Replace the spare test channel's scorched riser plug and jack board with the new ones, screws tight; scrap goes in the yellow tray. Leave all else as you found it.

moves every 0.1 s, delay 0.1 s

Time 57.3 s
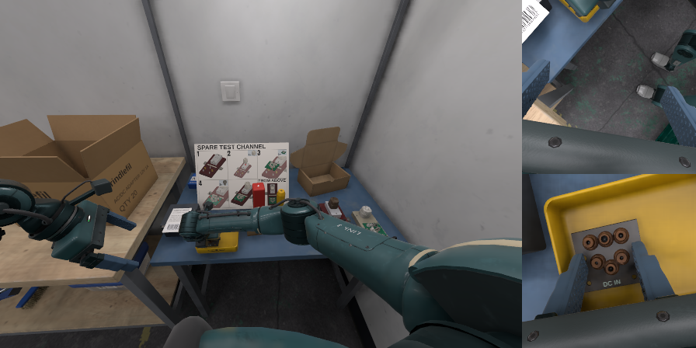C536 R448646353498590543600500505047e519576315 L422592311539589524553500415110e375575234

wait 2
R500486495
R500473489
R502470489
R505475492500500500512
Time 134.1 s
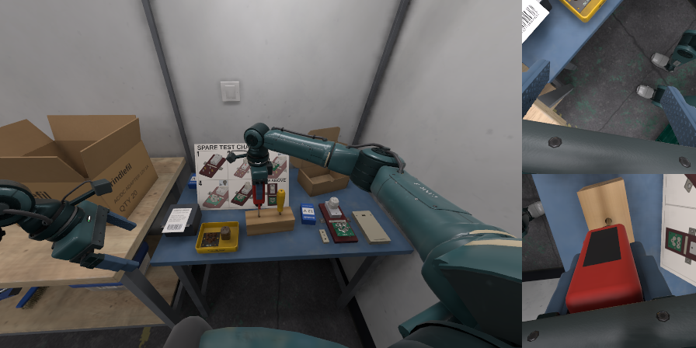C536 R494603368500600500488500599042e559552330 L422592311539589524553500415110e375575234

R500515500
R500507500
hold
hold
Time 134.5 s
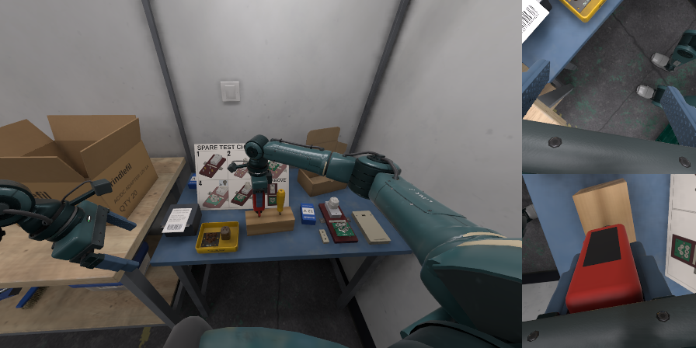C536 R494611368500600500488500599042e559556329 L422592311539589524553500415110e375575234

hold
R500499500500500501522
hold
R500500500
hold
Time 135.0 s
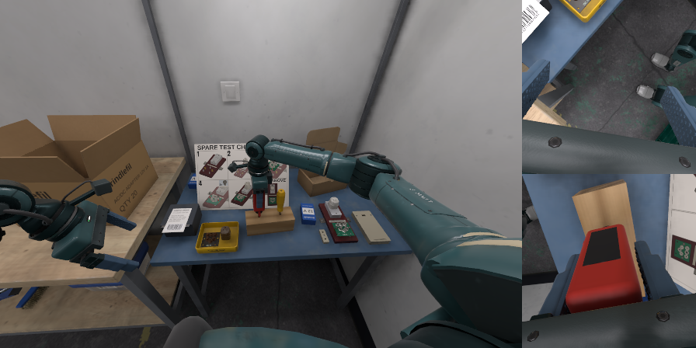C536 R494611368499600500488500599055e559556329 L422592311539589524553500415110e375575234

hold
hold
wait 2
R500487500e501490502
R500473500
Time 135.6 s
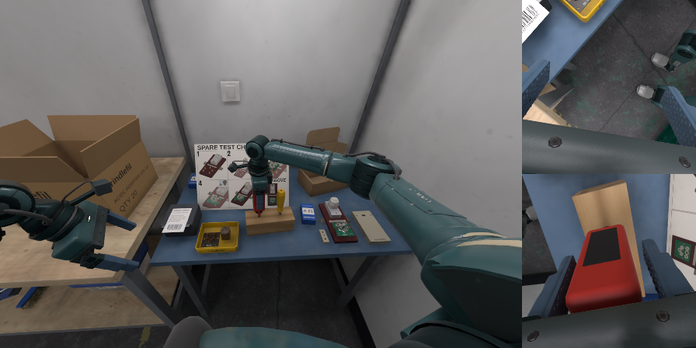C536 R494611368499600500488500599064e559556329 L422592311539589524553500415110e375575234

R500462500
R500458500
R500462499500500501500
R500470496499500503500
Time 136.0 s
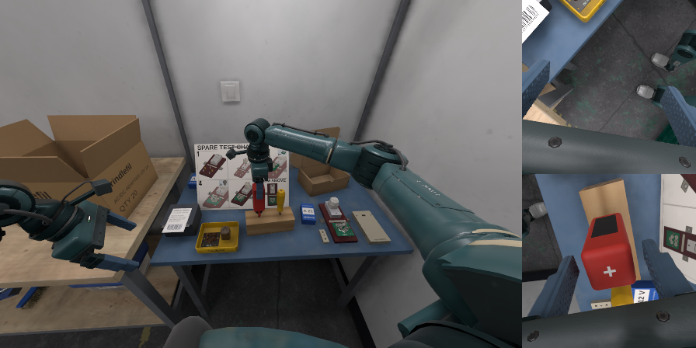C536 R494596368499600500488500599064e560549330 L422592311539589524553500415110e375575234

R502474488498500510500
R503474479498500517500
R505475473497501521500
R505475472497501522500e543505485
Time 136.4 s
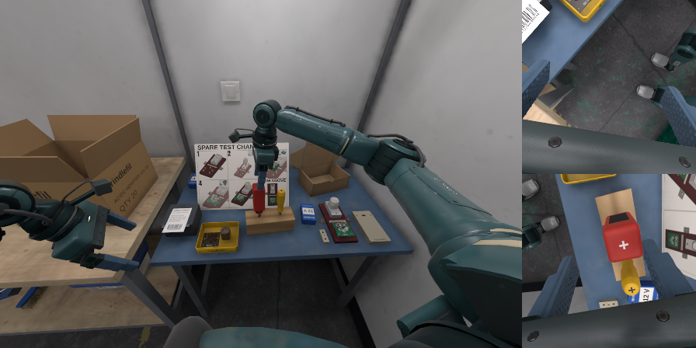C536 R495584362484599499487500599064e568547329 L422592311539589524553500415110e375575234

R504479476497500518500e535502486
R503484481498500512500
R501491490499500506500
R500497497
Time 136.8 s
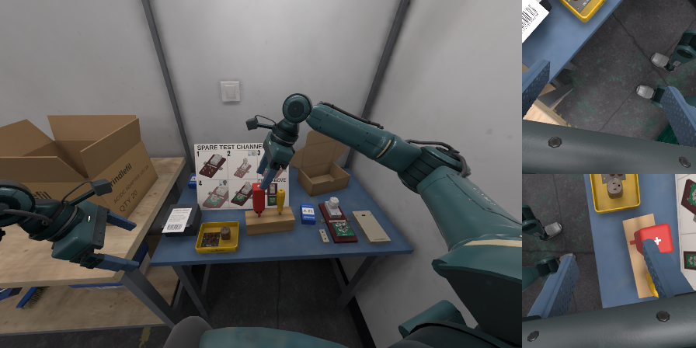C536 R497574352460591496488499599064e583548323 L422592311539589524553500415110e375575234

hold
hold
hold
hold
